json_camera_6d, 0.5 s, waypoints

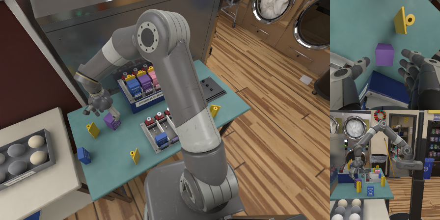R -304 21 858, -2 55 83, -85 -44 28, 82, tips 0 -54 176, 30 52 178, 0 52 178, -30 52 178. Base. Head -14 56. Camera 1704, 0 -56 -83
{"arm": {"position": [-0.304, 0.021, 0.858], "rotation": [-0.521, 0.708, -0.477, -0.853, -0.443, 0.276], "gripper": 0.082, "thumb": [0.000, -0.054, 0.176], "index": [0.030, 0.052, 0.178], "middle": [0.000, 0.052, 0.178], "ring": [-0.030, 0.052, 0.178]}, "base": [0.000, 0.000, 0.000], "head": [-0.252, 0.978]}

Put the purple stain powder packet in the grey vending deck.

{"arm": {"position": [-0.304, 0.032, 0.876], "rotation": [-0.514, 0.712, -0.479, -0.858, -0.436, 0.272], "gripper": 0.054, "thumb": [0.000, -0.041, 0.176], "index": [0.030, 0.040, 0.178], "middle": [0.000, 0.039, 0.178], "ring": [-0.030, 0.040, 0.178]}, "base": [0.000, 0.000, 0.000], "head": [-0.252, 0.978]}
